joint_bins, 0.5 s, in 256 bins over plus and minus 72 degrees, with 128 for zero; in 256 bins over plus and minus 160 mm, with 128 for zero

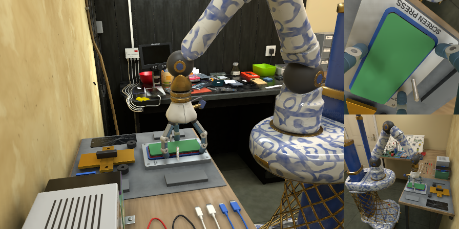R joints -8 24 -24 121 17 38 -106, 433 -84 35, 0 1 -100, 20 98 1, 108, tips 0 -62 146, 54 31 147, -53 31 147. Torso joints 489. Base. Camera 748 570 418, -37 -86 -36, -91 41 -3

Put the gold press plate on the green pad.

126 120 125 116 120 147 135 157 128 138 128 120 123 128 136 123 128 128 128 128 128
